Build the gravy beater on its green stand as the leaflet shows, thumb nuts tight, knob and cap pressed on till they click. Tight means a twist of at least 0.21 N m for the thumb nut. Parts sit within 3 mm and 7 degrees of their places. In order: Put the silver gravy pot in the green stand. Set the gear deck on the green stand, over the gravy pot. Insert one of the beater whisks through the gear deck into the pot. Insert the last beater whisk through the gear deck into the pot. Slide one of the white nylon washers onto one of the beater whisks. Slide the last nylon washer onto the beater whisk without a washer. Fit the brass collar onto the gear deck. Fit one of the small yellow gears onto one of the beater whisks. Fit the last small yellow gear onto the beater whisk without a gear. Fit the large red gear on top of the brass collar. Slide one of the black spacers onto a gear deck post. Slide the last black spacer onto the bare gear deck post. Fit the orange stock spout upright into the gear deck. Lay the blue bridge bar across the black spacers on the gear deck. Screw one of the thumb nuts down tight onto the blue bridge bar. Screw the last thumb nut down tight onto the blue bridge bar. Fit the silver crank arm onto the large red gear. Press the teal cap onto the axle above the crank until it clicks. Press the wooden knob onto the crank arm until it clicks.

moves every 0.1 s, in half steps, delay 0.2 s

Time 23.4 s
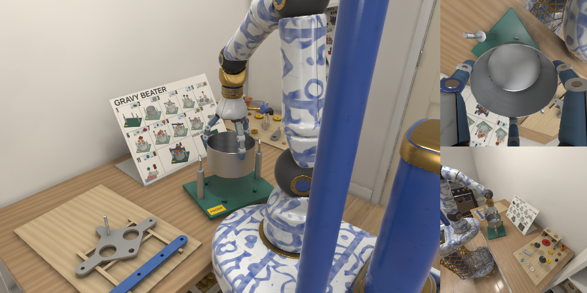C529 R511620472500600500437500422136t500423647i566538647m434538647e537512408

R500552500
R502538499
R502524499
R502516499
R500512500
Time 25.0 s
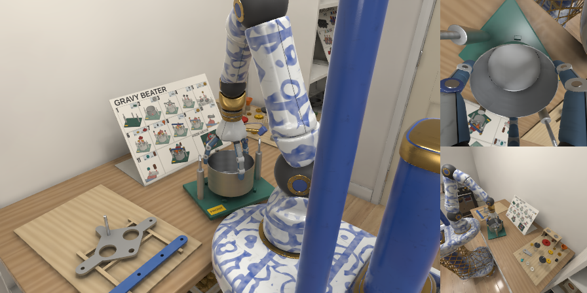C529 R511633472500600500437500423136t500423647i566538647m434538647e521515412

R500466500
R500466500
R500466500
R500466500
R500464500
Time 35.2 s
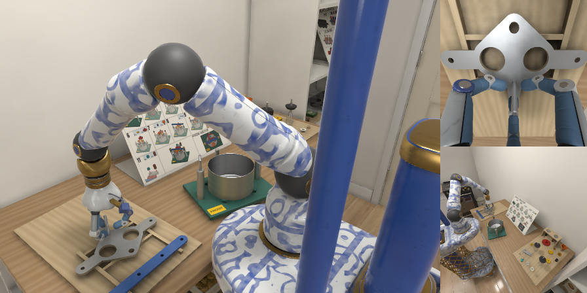C529 R430652417500600500408500462026t500479633i519511633m482511633e484539382

Rt500504500i495498500m505497500
Rt500504500i495498500m505497500
Rt500504500i495498500m505497500
Rt500504500i496497500m505497500
Rt500504500i496497500m505497500
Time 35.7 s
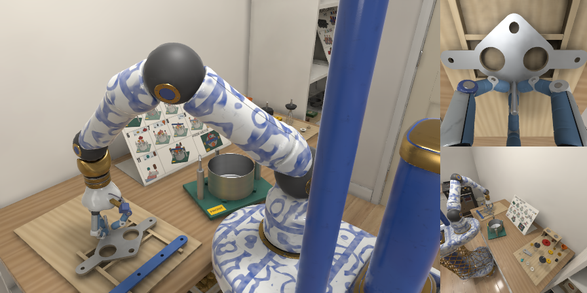C529 R430652417500600500408500462013t500485633i513508633m488507633e484539382

Rt500505500i500499500m500500499
Rt500505500i500500499
Rt500503497i494497495m507497495
Rt500507493i485492489m516491488
Rt500509491i483490486m518490485
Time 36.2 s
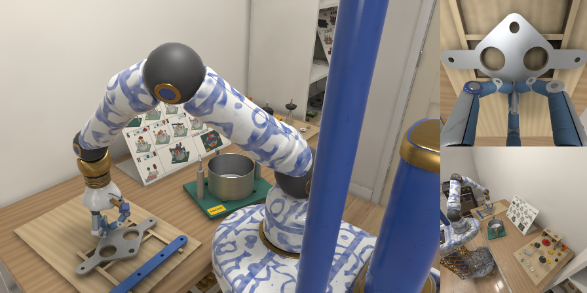C529 R430652417500600500408500462005t500491633i510506633m490505633e484539382

Rt500509493i484492487m516491487
hold
Rm516492488
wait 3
R500480500
R502456499
R508434502
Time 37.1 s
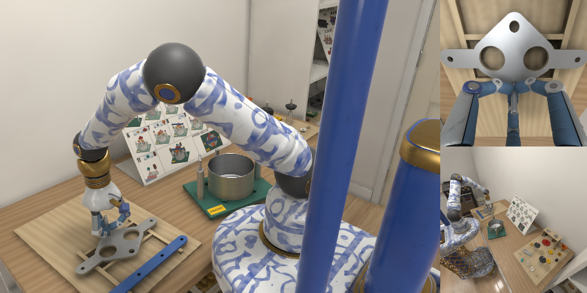C529 R430652417500600500408500462003t500491632i510504632m492503633e484539382

R520422508500502500500t500511492i482492486m517492486
R546426519500506500500t500512490i480491484m519491484e555454505
R571438528499508498500t500513489i478490481m521490482e564452509
R583448533499510498500t500514488i478490480m522490480e568452518
R588454537499510498500
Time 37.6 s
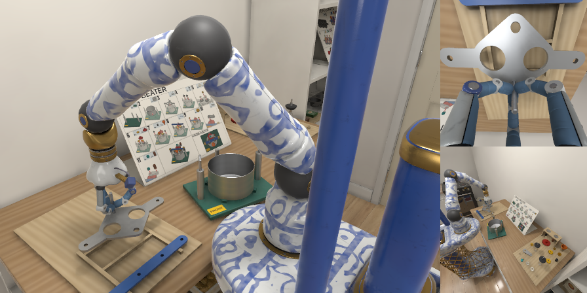C529 R437634420499600500407499465002t500491632i509504633m492503633e495529383

R588458542499510498500
R583460549501510497500
R576458557501510497500
R571458562501512497500
R568458568501512497500
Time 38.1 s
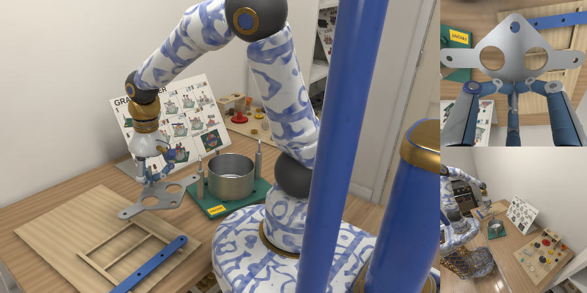C529 R461621431499600500404499473002t500491632i509504633m492503633e517516391

R565458572500510496500
R560456575501510497500
R559456577501512497500
R558458580501512497500
R552460581501510497500
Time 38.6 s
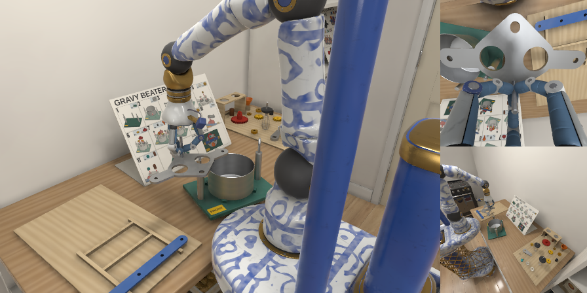C529 R479610450499600500401499483002t500491632i509504633m492503633e535512403

R553462583501510497500e468504492
R554468585502510499500i477490479m522491480e443506487
R554478585502512499500e426512496
R553494583501512497500
R540524567501508497500
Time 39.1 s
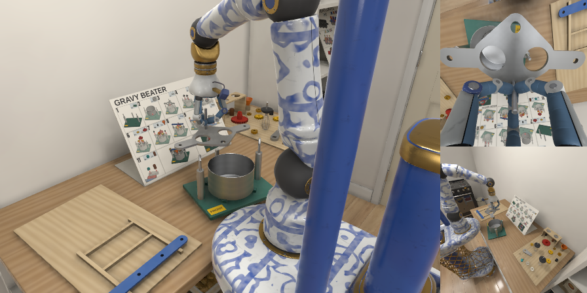C529 R494600473499600500400499494002t500491632i509504633m492503633e532512404

R529552546502504499500
R516552526
R505536509502502499500
R500520500
R499508498
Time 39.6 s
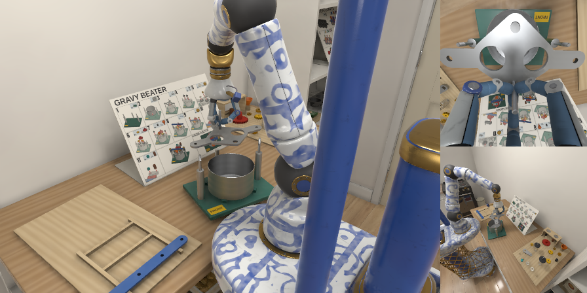C529 R502609486500600500400500499002t500491632i509504633m492503633e515517410

hold
hold
hold
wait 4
R504498495498498501500m523492481
R506500490
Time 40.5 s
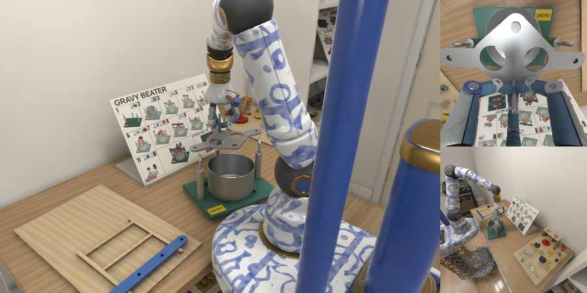C529 R502611486500600500400500500002t500491632i509505633m492503633e514518411

R509500486496496500500
R512500484494496501500
R510502485496496500500
R508504489
R503504494498498501500
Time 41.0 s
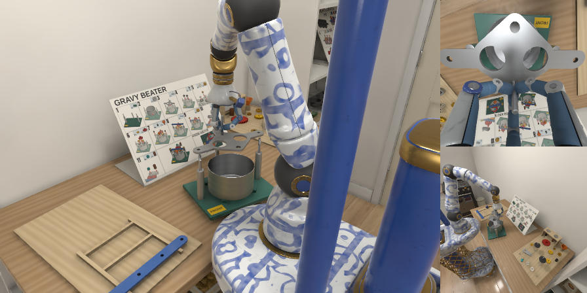C529 R505612483499600497400499497002t500491632i509505633m492504633e517516411

R502504499i476490478
R500506500
R500506500e487504500
R500504500
R500504500
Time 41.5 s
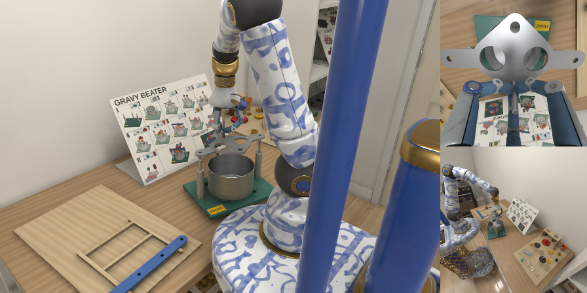C529 R505614481499600496400498496002t500491632i509505633m492504633e517516411

R500506500
R500506500
hold
hold
hold
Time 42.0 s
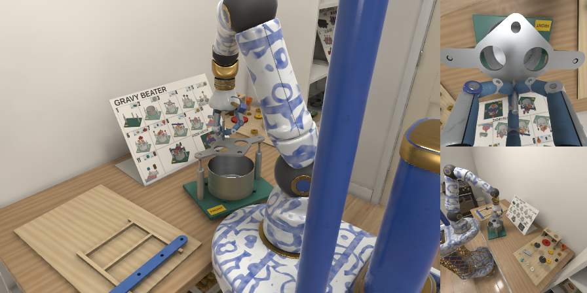C529 R505616481499600496400498496002t500491632i509505633m492504633e515517411

R500516500
R500536500
R500542500
R500538500
R500530500
R502518499
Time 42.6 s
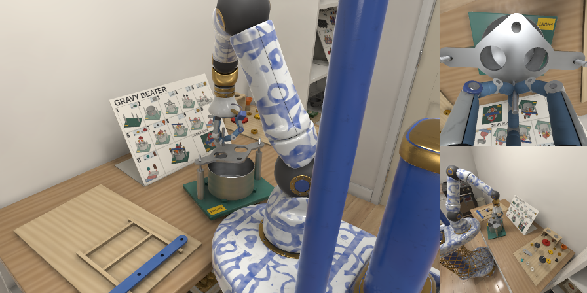C529 R505622481499600496400499496002t500491632i509505633m492504633e512519413

R502508499
hold
Rt500513489i476491478m523492481
hold
R500500500t500510492i481492484m517493486
R500502500t500503497i493497495m507498496
Rt500499500i500500501m500500501
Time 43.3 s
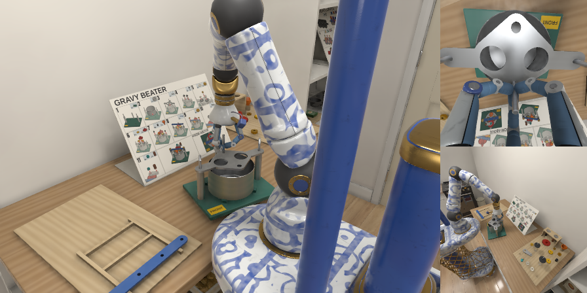C529 R505627481499600497400498496003t500491632i509505633m492504633e510520415

Rt500498500i501500500m499501500
R500496500t500498500i501501500m498501500
R500480500t500498500i502501500
R500462500t500495500i504503499m494504499
R500454500t500492500i508505499m492505499e517490482
R498452501i505504500
R494454506i503502500
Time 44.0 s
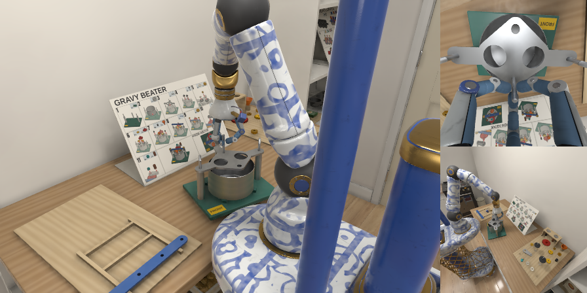C529 R505621481499600497400498496013t500486632i513507633m488506633e512519414

R484464513502496499500
R462490527504492498500
R446516540505488497500t500499501
R455530535504490498500
R478528518503494501500
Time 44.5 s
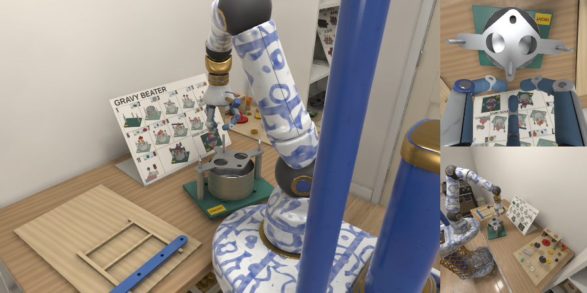C529 R499614486500600498400500491024t500480632i518510633m482510632e513518412

R492516506
hold
hold
hold
hold
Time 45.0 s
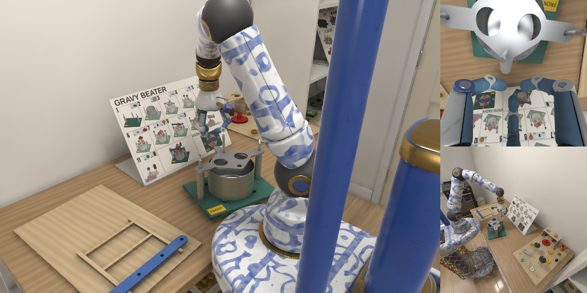C529 R494619490500600500401500487024t500480633i518510633m482510632e506522416

B500497500
B500492500
B500487500
B499482500
B499476500
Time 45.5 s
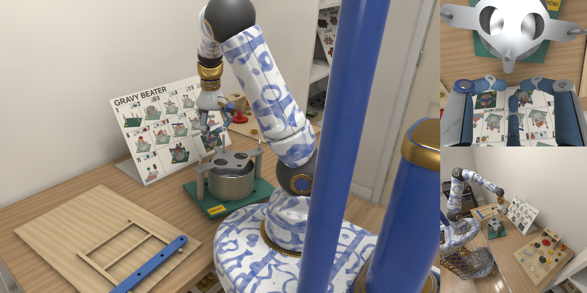C529 R496618492500600500401500487024t500480633i518510633m482510632e507522417

B499471500
B499466500
B499462500
B499458500
B499454500
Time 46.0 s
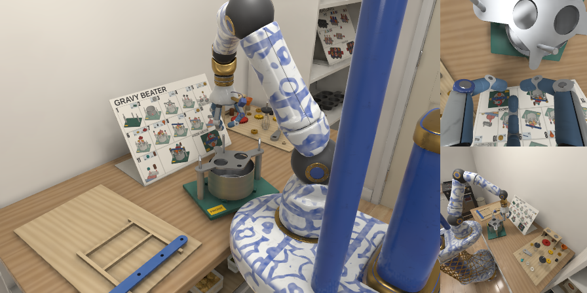C529 R507618503500600500401500487024t500480633i518510633m482510632e517522428

B499450500
B499448500
B499446500
B499444500
B498443500
